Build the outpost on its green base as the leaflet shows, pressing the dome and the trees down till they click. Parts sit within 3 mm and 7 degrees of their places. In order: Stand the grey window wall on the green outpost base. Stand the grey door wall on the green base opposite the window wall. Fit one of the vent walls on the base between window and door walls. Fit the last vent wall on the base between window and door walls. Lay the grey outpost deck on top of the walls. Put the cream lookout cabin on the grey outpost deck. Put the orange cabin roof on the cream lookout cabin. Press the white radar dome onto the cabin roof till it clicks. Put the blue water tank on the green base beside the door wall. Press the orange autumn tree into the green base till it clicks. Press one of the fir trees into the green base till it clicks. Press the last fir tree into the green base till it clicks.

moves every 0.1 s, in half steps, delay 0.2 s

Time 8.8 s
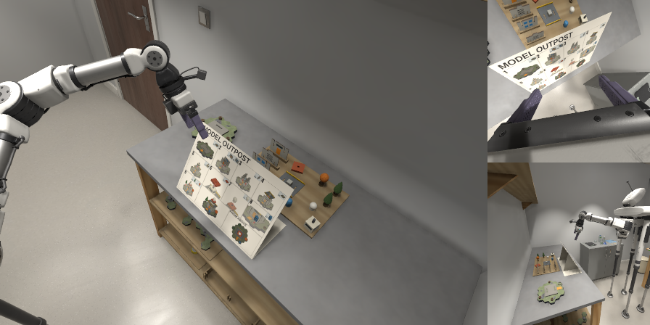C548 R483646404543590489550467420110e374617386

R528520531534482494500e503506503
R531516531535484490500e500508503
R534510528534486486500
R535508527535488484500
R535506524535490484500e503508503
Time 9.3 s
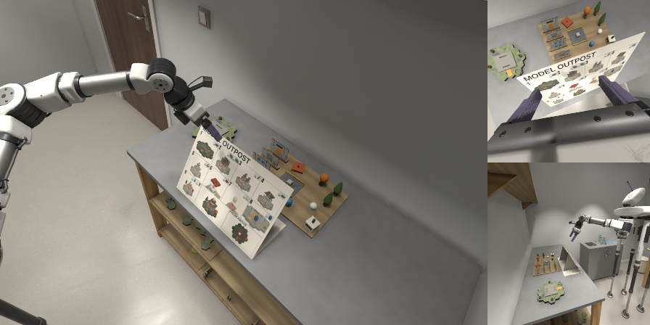C548 R491650412548585524561487422110e375618386

R535504521533494484500e507526510
R528504517525496486500e506524508
R521500513520496489500
R511500506511498492500
R506498503
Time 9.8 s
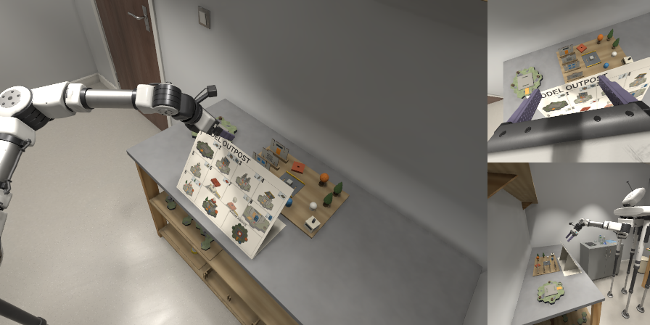C548 R499651417556569546565499424110e376621387

R501502501501500499500
hold
hold
hold
hold
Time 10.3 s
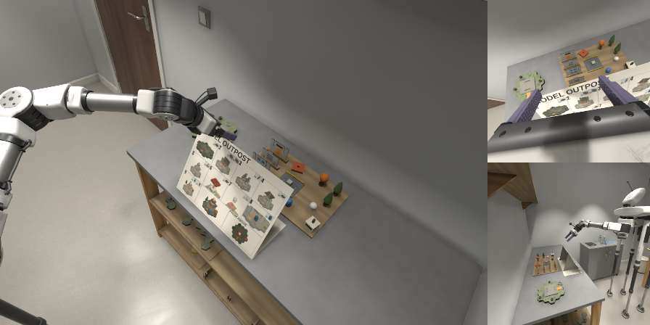C548 R500651417557567548565500424110e376621387

B502500500
B509498500
B520497500
B531495500
B541493500
B550491500
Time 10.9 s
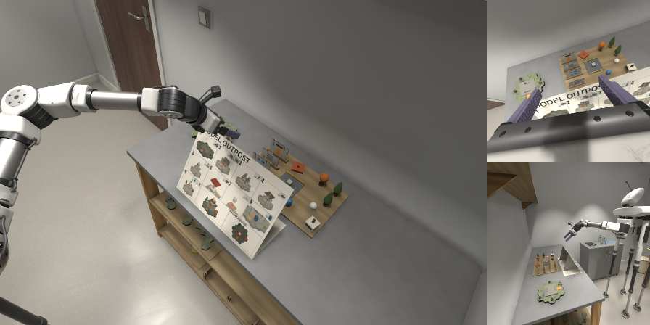C548 R506651421557566548565500424110e382621391

B557491500
R501502501 B562490500
B566489500
B569488500
B570488500
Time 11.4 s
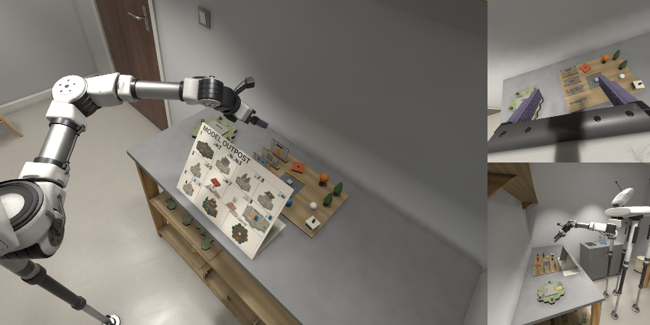C548 R531651438557567548565500424110e407621408

B569489500
B566489500
B562490500
B556491500
B548492500
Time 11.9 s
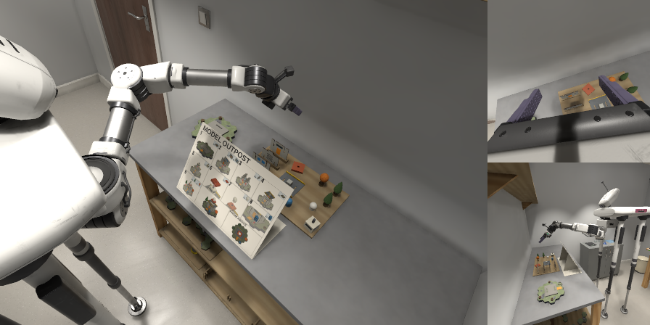C548 R563651460557567548565500424110e437621428

B540493500
B530495500
B520497500
B509499500
hold
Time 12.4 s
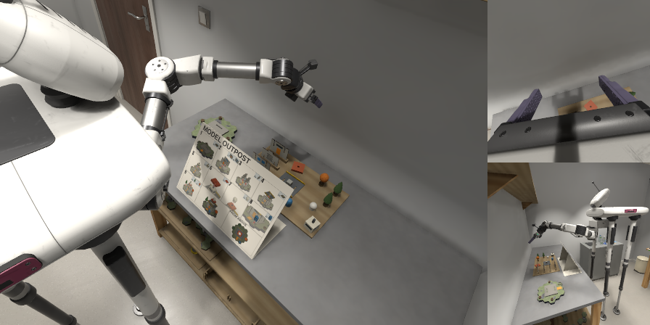C548 R577652469557567548565500424110e453621439

hold
hold
hold
hold
hold
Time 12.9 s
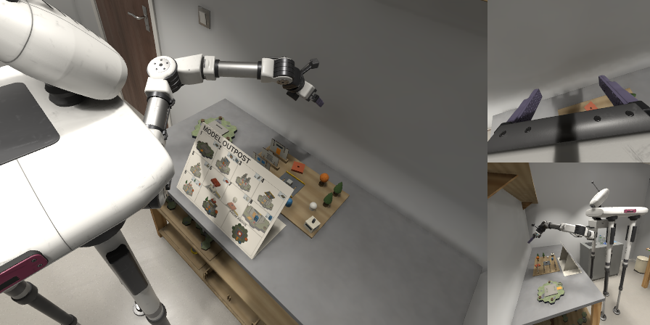C548 R577651470557567548565500424110e453621439

R483520489494498506500
R466544477487498516500
R448566468482496521500
R438578460477494525500
R431588456475494528500
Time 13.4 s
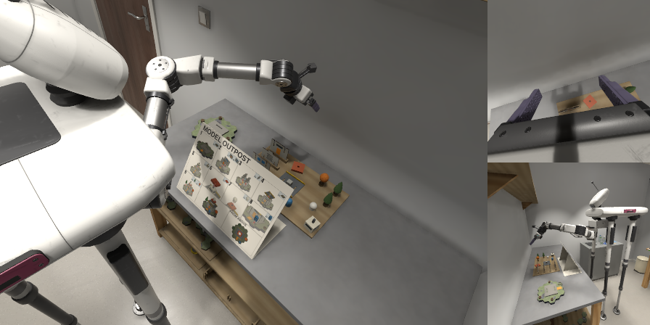C548 R571659466550575544566500425110e451622440

R431588456475494528500
R431588456475494528500
R433588456473494527500
R434590456475494525500
R435590458475496525500
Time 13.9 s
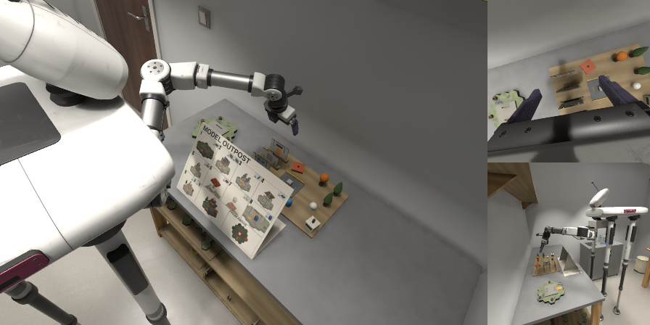C548 R553682454528592527570500429110e446626441

R442588462477496523500
R452582469482496518500
R472570480489498511500
R489552492
R499532499499500501500
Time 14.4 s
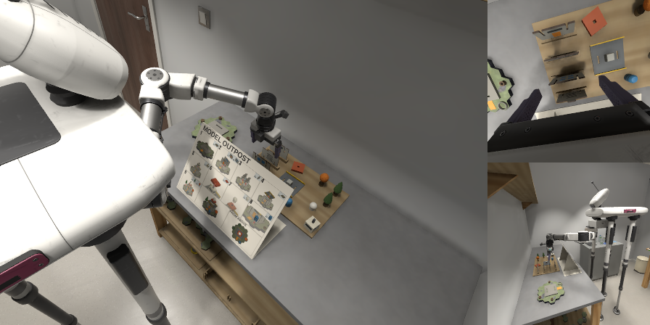C548 R540705445510599510573500431110e443634442

R500514500
hold
hold
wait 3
Re501488499
Re506464494
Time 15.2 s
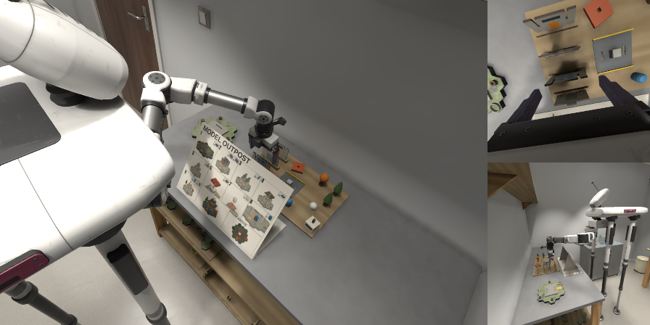C548 R539708445510599510573500431110e444636442

Re513446490
Re516440487
Re511452489
hold
hold
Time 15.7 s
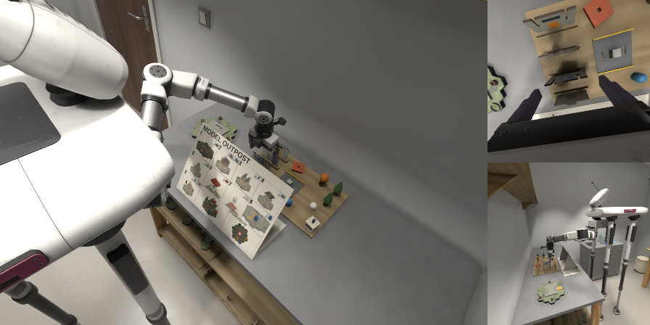C548 R540708445510599510573500431110e446624440

R501500501
hold
hold
R499524507
R497546514
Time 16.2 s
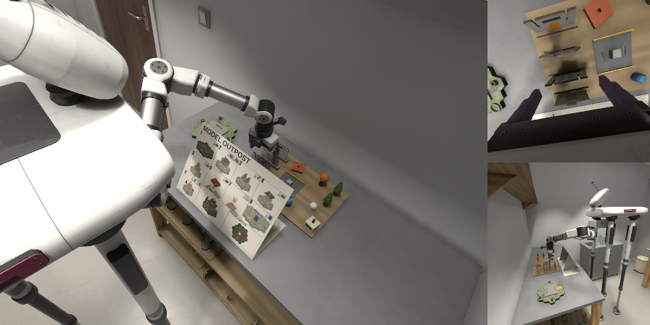C548 R540708445510599510573500431110e447624440

R499554513500498500500
R501548507
R501538501
R501528501501500501495
R501516501
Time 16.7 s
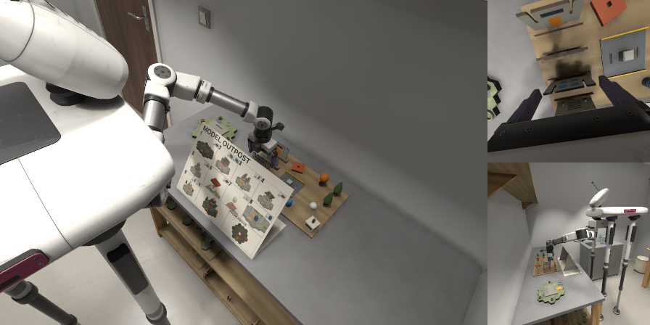C548 R539719447510599510573500432110e448630442

R501508501
hold
R500500500499500499495
hold
R500500500500500500495
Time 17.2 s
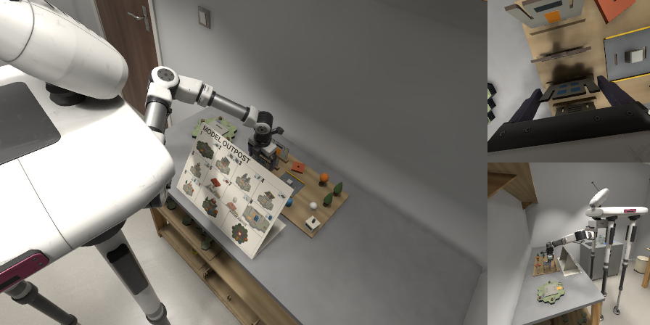C548 R540722448509599510573500432101e449632442

hold
R500500500500500500495
hold
hold
R497472503
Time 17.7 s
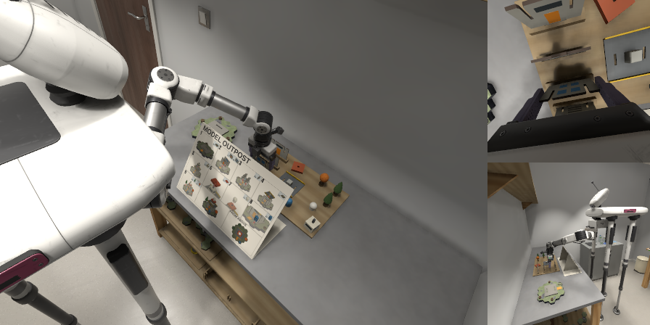C548 R540722448509599510573500432096e449632442

R492446508
R473440535
R452452562
R436466583
R431478589
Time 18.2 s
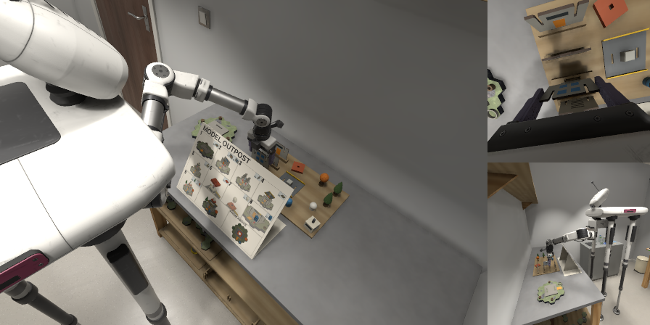C548 R536712452509599510573500432096e442626440

R429486591
R429488591
R431490592
R431492592501500499500
R429494591
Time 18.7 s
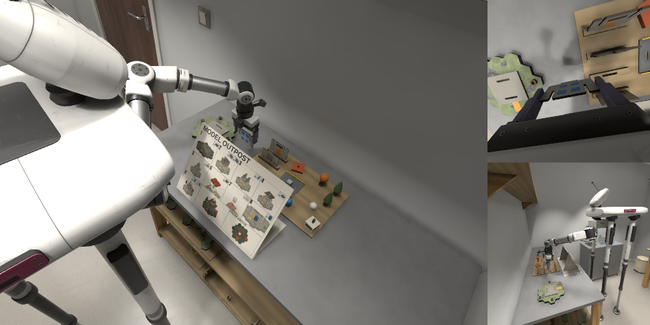C548 R518707476509599510573500432096e429628438

R429496591
R431498592
R431504592
R435514582501500501500
R446524568
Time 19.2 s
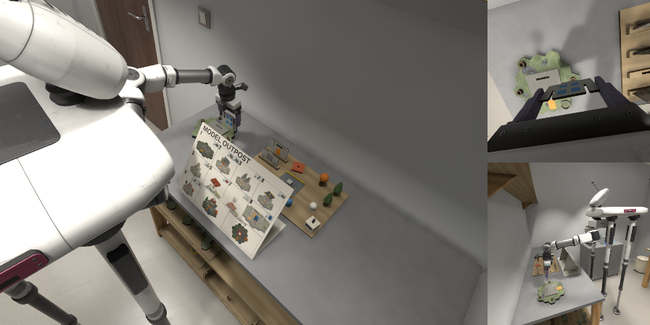C548 R500706499510599510573499432096e424633437

R469532540
R490536516
R501526501
R501512499
hold
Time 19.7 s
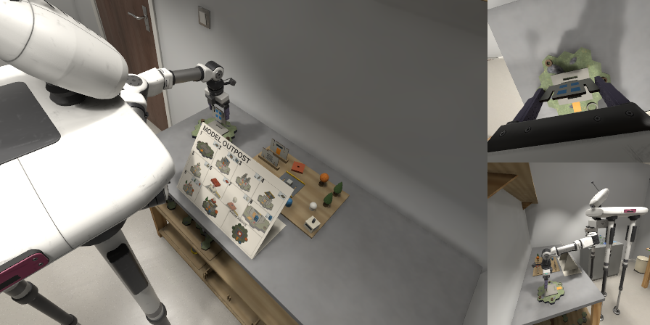C548 R491713511509599510573500432096e425639439

hold
R500500500
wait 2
R501510499
R501520499
R501524499
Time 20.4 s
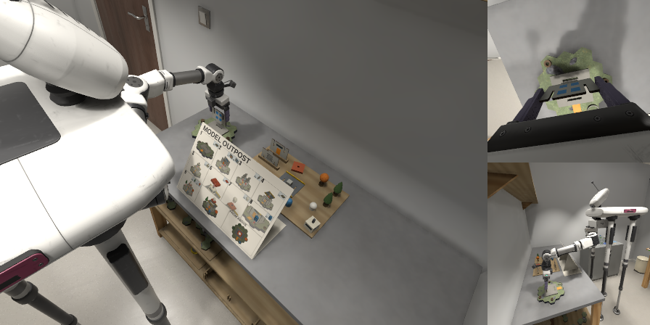C548 R491715511509599510573500432096e425639439

R501524499499500501500
R501524499
R501522501
R499516501
R500508500
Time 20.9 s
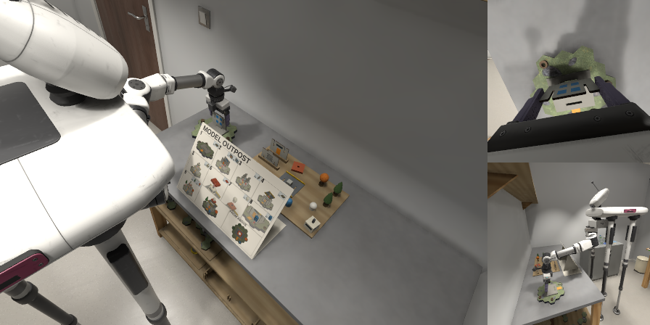C548 R491721511509599509573500431096e426642439

R500504500
R500502500
hold
hold
hold
R500502500500500500515
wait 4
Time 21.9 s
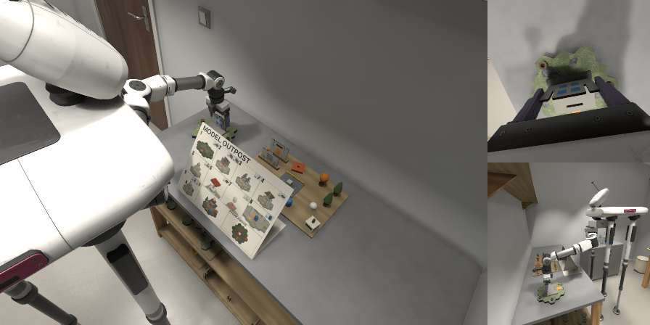C548 R491721511509599510573500431098e426643440

hold
R499486499
R499460499
R503432494501500499500
R510414487
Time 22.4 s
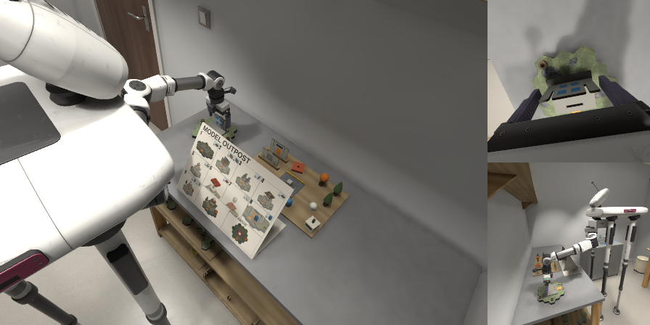C548 R491720510509599509573500431110e426641439

R531422475504500496500
R565450460508500492500
R588478449510500490500
R595490445511500489500
R595494445511500489500
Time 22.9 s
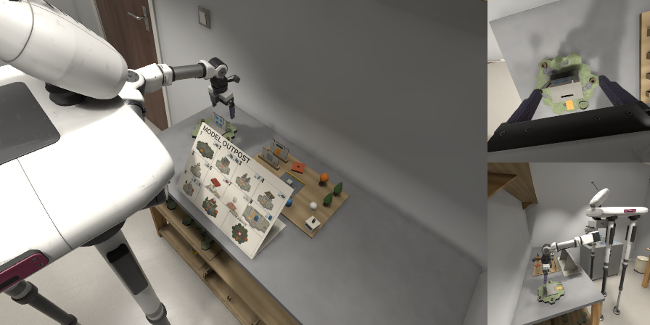C548 R500703504513598514573500432110e425631437

R595496445511500489500
R596498443511500489500
R595500442513500487500
R593502443513502487500
R595502445511502489500
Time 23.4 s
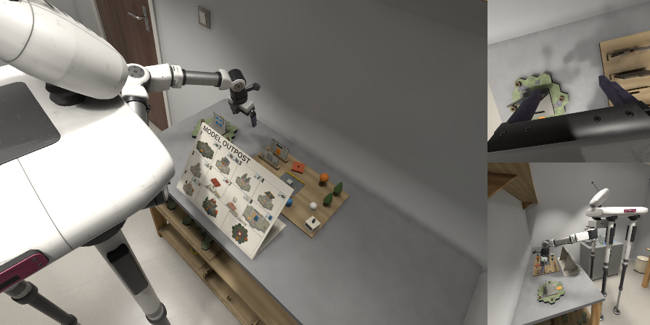C548 R527702488524594526573500432110e431628438

R595506445511500489500
R595508445511500489500
R590514446511500489500
R583522450510500490500
R559532463508500492500
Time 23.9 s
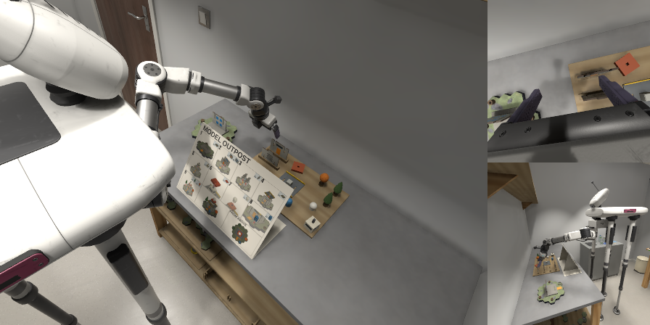C548 R550703475532588535573500431110e446627441

R530540482
R507536496
R499522501
hold
hold
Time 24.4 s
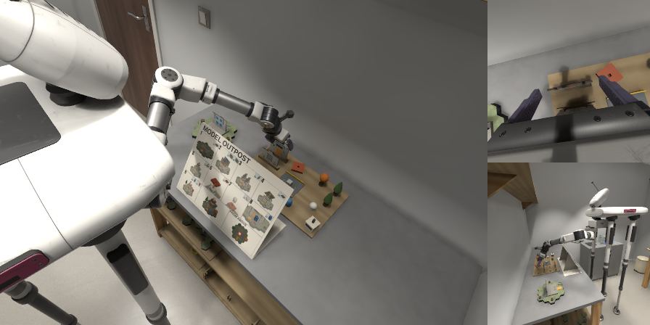C548 R560711469537585539573500431110e452632442

hold
R500500500
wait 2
R503516503
R507532507
R510536507
R507530507
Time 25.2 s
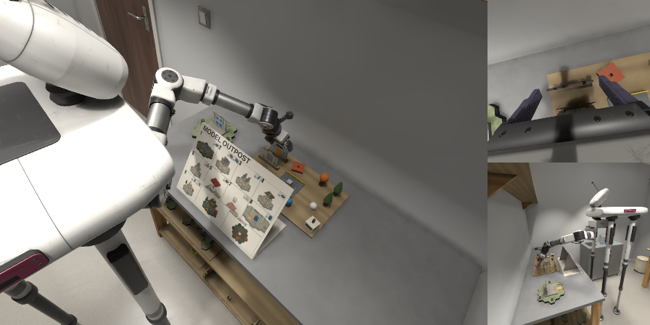C548 R560714469537585539573500431110e453635443

R504522504
R504518504500500500495
R503512503
R501508501
hold
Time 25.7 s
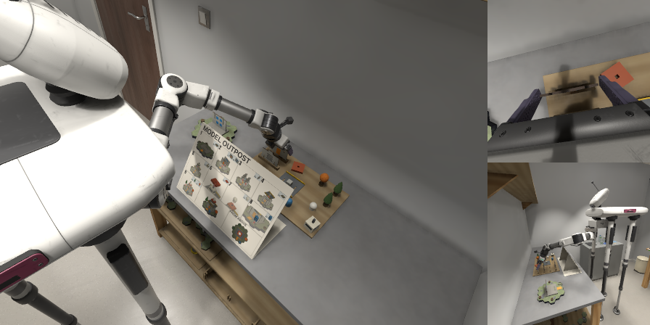C548 R562720471537585538573500431110e456639443

hold
R500500500500500500495
hold
R500500500500500500495
hold
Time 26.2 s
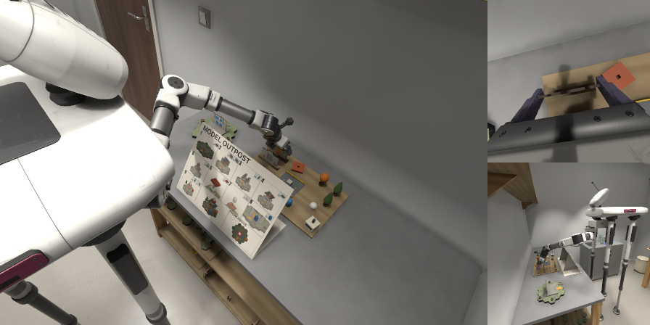C548 R562721471537585538573500431100e456639443

R500500500500500500495
hold
R499496501
R499474501
R492448503
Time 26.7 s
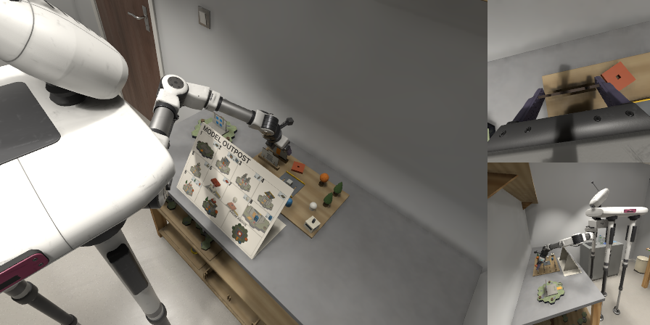C548 R562720471537585538573500431095e456639443

R465436513
R434440524
R412452534
R404462537
R400472538
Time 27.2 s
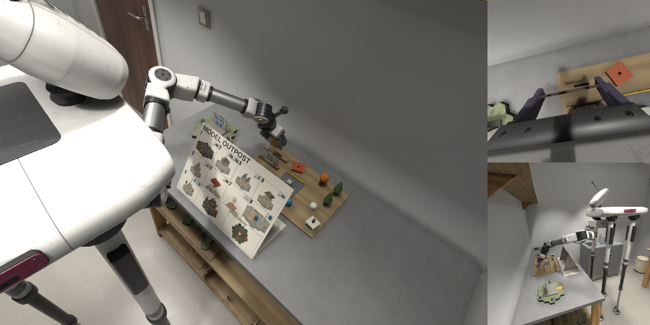C548 R550707475537585539573500431095e443630441

R397478538
R397486538e415482469
R397492538
R395496540
R395498540
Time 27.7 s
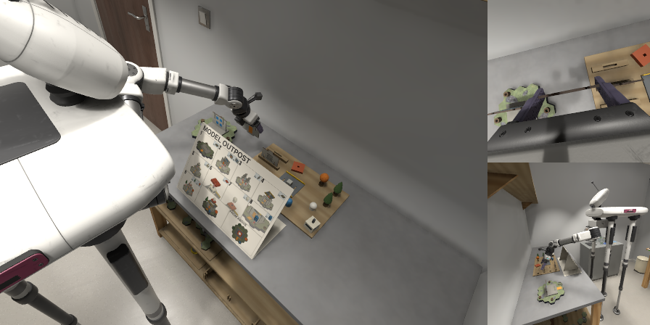C548 R523702485536585538572500431095e420625434

R395504540
R397512538
R397520538
R398526537
R411534533
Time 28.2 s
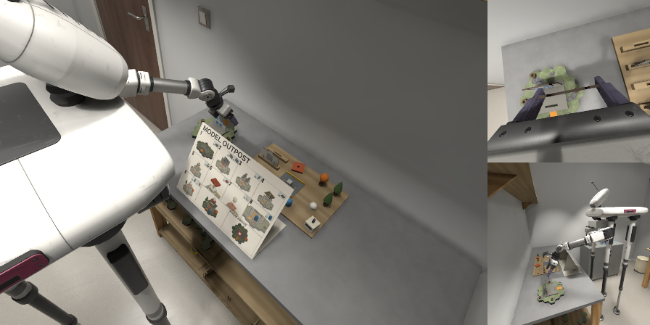C548 R496704495536585538572500431095e402628425

R429542526
R459544516
R486538506
R499524501
R501512499
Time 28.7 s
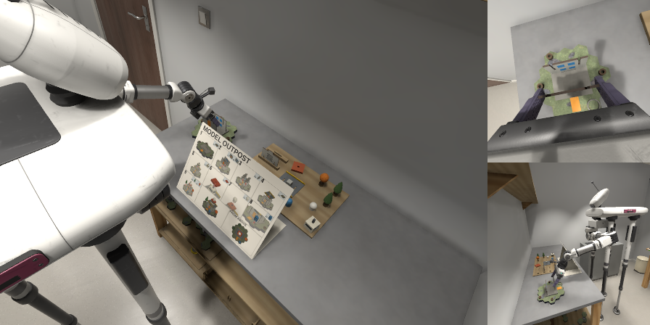C548 R481714501536585538572500431095e395636421

R500504500
hold
hold
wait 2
R503512500503500500500
R504524499
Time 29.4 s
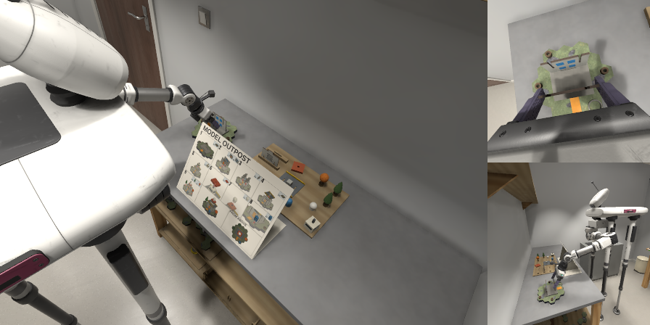C548 R481715501536585538572500431095e395637421

R506528497
R501524499
R500516500
R500510500
R500504500
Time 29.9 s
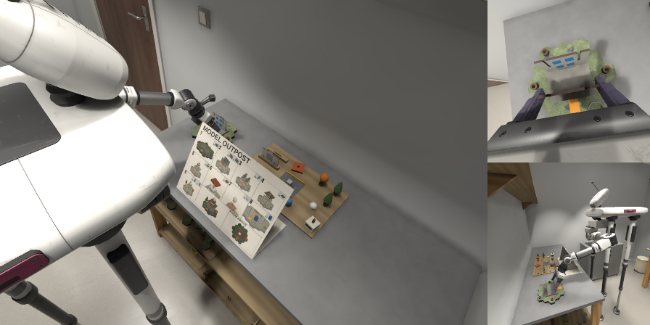C548 R482721500536585539572501431096e396639422

hold
hold
hold
hold
hold
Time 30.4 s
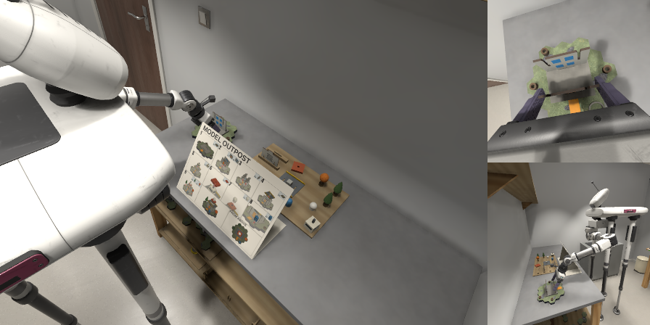C548 R482721500536584539572501431095e396640422

hold
hold
R500504500499500501515
hold
hold
